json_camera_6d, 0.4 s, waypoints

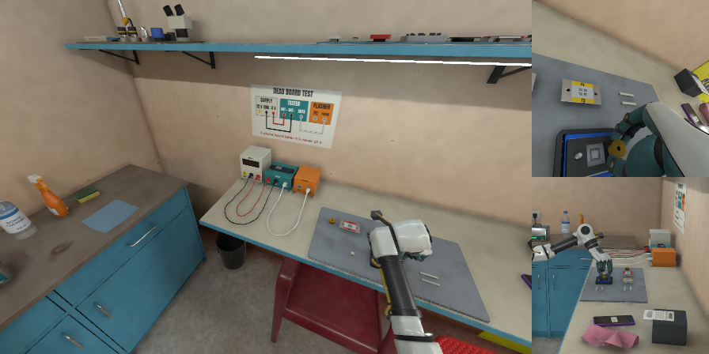R 445 270 672, -1 82 57, 86 -29 43, 19, tips 16 30 124, 24 63 125, 6 64 125, -10 42 56, -22 41 51. Base. Camera 653, 0 -83 -56
{"arm": {"position": [0.445, 0.270, 0.672], "rotation": [-0.517, -0.491, 0.701, 0.856, -0.289, 0.429], "gripper": 0.019, "thumb": [0.016, 0.030, 0.124], "index": [0.024, 0.063, 0.125], "middle": [0.006, 0.064, 0.125], "ring": [-0.010, 0.042, 0.056], "little": [-0.022, 0.041, 0.051]}, "base": [0.000, 0.000, 0.000]}

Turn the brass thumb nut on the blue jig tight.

{"arm": {"position": [0.444, 0.269, 0.673], "rotation": [0.350, -0.529, 0.773, 0.937, 0.201, -0.287], "gripper": 0.004, "thumb": [0.017, 0.042, 0.121], "index": [0.023, 0.056, 0.123], "middle": [0.006, 0.057, 0.122], "ring": [-0.011, 0.044, 0.055], "little": [-0.021, 0.041, 0.051]}, "base": [0.000, 0.000, 0.000]}
